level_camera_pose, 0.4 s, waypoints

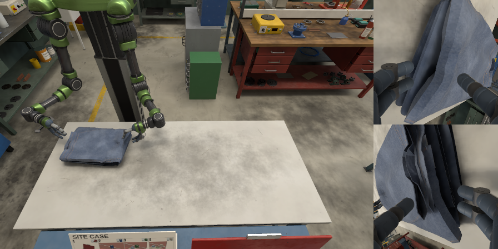R -801 1002 752, 66 70 -27, -65 71 27, 56, tips 0 -37 146, 12 36 147, -12 35 147. L -361 1000 724, -67 71 -21, -67 -71 -22, 55, tips 0 37 145, 12 -36 146, -12 -36 146. Base. Camera 1114, 1 76 65, 100 -1 0
R300750438566570473435571527056t500500500i500500500m500500500 L410750431433571479433429478055t500500500i500500500m500500500 B500500500

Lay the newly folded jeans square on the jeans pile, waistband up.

R297745439566571473435571527056t500499500m500501500 L412745432433571479433429479055
